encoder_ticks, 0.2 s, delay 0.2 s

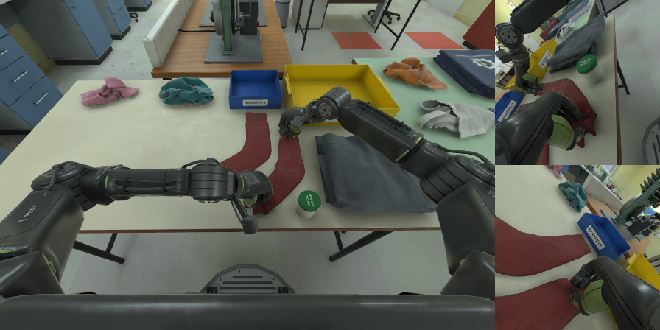R joints 63 38 -67 84 63 -56 8, 588 -145 14, 0 1 -100, 82 57 1, 9, tips 16 39 121, 21 61 124, 4 66 123, -13 65 122, -27 66 110. L joints 58 30 -83 129 38 -71 43, 328 -28 14, 1 -2 -100, -59 81 -2, 10, tips 16 -39 121, 21 -63 124, 4 -65 124, -12 -64 122, -28 -66 109. Torso joints 335. Base. Head 0 54. Camera 95 0 514, 59 0 -81, 0 -100 0
2760,2476,1291,3005,2769,1410,2139,9,16,39,121,21,61,124,4,66,123,-13,65,122,-27,66,110,2714,2389,1107,3518,2477,1242,2540,10,16,-39,121,21,-63,124,4,-65,124,-12,-64,122,-28,-66,109,335,0,0,2048,2049,2663

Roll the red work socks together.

2757,2474,1290,2998,2772,1412,2133,15,15,32,123,21,61,125,4,65,125,-13,61,122,-28,62,109,2711,2390,1105,3514,2477,1246,2538,19,15,-31,124,21,-64,125,4,-66,124,-12,-62,122,-28,-63,109,335,0,0,2048,2049,2663
